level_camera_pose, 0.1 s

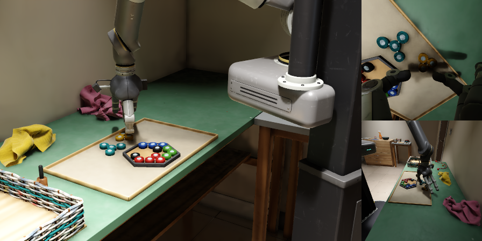R -166 538 1378, 0 100 3, -20 -3 98, 48, tips 0 -37 159, 30 124 157, 0 35 161, -30 125 157. Camera 589, 0 35 94, 100 0 0
R458635594500600503480497598048t500500500i500500500m500500500r500500500

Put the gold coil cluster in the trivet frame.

R455636598500600502476497597048t500500501r500499501
